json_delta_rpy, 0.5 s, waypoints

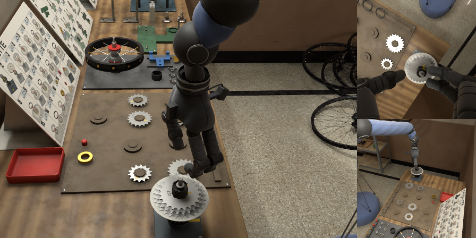R 707 -458 178, 0 0 -100, 26 97 0, 46, tips 0 -35 161, 15 33 161, -15 33 160. Base. Camera 1137 -87 728, -58 -54 -62, -71 71 4

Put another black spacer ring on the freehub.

{"arm": {"position": {"x": -103.6, "y": -51.6, "z": -36.2}, "rotation": {"roll": 0.0, "pitch": 0.4, "yaw": 26.4}, "grip": 0.28, "thumb": {"thumb_x": 0.0, "thumb_y": 1.8, "thumb_z": -1.2}, "index": {"index_x": 0.0, "index_y": -2.4, "index_z": -0.3}, "middle": {"middle_x": 0.0, "middle_y": -2.4, "middle_z": -0.4}}, "base": {"forward": 0.1, "left": 0.1, "turn_left": 0.1}}
